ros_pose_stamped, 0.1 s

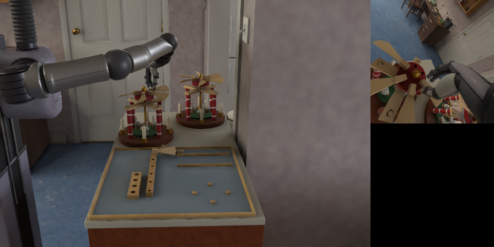R 423 240 216, -4 -3 -100, -50 86 0, 22, tips 12 22 105, 20 57 105, 5 56 105, -8 34 55. Base. Camera 512 -1209 598, 3 94 -35, 100 -3 -1
pose: {position: {x: 0.4233, y: 0.2400, z: 0.2156}, orientation: {x: 0.261, y: -0.965, z: 0.009, w: 0.023}}
gripper: {position: 0.0217}
thumb: {thumb_x: 0.0122, thumb_y: 0.0221, thumb_z: 0.1046}
index: {index_x: 0.0198, index_y: 0.0565, index_z: 0.1055}
middle: {middle_x: 0.0055, middle_y: 0.0563, middle_z: 0.1051}
ring: {ring_x: -0.0082, ring_y: 0.0341, ring_z: 0.0550}
base: {forward: 0.0000, left: 0.0000, turn_left: 0.000}

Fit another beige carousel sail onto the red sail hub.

pose: {position: {x: 0.4231, y: 0.2391, z: 0.2440}, orientation: {x: 0.261, y: -0.965, z: 0.008, w: 0.024}}
gripper: {position: 0.0245}
thumb: {thumb_x: 0.0122, thumb_y: 0.0205, thumb_z: 0.1046}
index: {index_x: 0.0197, index_y: 0.0567, index_z: 0.1055}
middle: {middle_x: 0.0055, middle_y: 0.0579, middle_z: 0.1051}
ring: {ring_x: -0.0082, ring_y: 0.0340, ring_z: 0.0556}
base: {forward: 0.0000, left: 0.0001, turn_left: 0.000}
